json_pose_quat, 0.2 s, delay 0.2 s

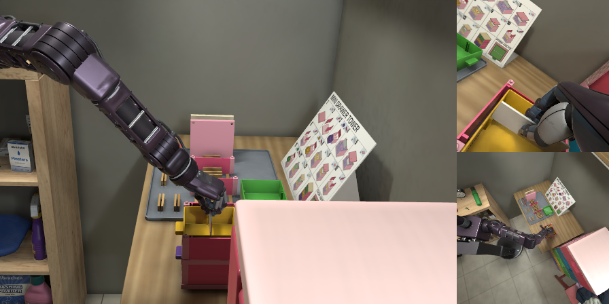R 182 -650 936, 16 1 -99, 47 -88 7, 0, tips 13 31 104, 20 43 106, 6 44 105, -8 35 49, -18 35 44. Base. Camera -672 -1099 1525, 82 40 -42, 46 -89 5
{"arm": {"position": [0.182, -0.650, 0.936], "rotation": [0.014, 0.965, 0.247, 0.082], "gripper": 0.000, "thumb": [0.013, 0.031, 0.104], "index": [0.020, 0.043, 0.106], "middle": [0.006, 0.044, 0.105], "ring": [-0.008, 0.035, 0.049], "little": [-0.018, 0.035, 0.044]}, "base": [0.000, 0.000, 0.000]}

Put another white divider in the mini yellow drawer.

{"arm": {"position": [0.182, -0.650, 0.933], "rotation": [0.016, 0.966, 0.247, 0.079], "thumb": [0.015, 0.038, 0.102], "index": [0.019, 0.038, 0.104], "middle": [0.005, 0.041, 0.104]}}
